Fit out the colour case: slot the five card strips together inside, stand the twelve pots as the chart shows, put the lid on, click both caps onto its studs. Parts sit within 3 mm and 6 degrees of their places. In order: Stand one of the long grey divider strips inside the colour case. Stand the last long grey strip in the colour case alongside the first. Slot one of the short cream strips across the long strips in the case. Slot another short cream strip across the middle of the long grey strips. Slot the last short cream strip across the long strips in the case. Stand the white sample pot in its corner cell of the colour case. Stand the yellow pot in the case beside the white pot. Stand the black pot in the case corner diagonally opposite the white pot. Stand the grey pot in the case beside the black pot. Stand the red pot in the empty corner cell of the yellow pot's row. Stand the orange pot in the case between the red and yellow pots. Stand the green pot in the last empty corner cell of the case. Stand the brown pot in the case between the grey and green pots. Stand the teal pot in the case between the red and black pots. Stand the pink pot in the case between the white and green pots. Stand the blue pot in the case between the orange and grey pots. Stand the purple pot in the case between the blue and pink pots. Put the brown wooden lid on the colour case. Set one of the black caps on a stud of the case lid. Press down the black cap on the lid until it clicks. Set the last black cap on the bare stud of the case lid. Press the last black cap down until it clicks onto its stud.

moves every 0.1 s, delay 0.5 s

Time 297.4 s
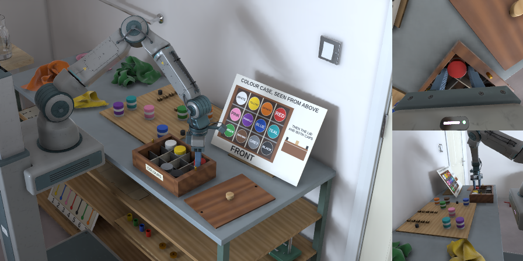C531 R505809706500600500495500400048e448699750

R505498556500497500500e486506527
R505501557500497500500e487507525
R505501558501497500500e488508523
R506500557501497500500
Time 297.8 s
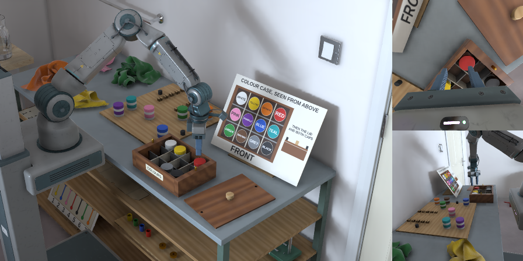C531 R506800716500600500496500400048e443695753

R506500556500497500500
R505500556500497500500
R505500557500496500500
R505500557e493516519
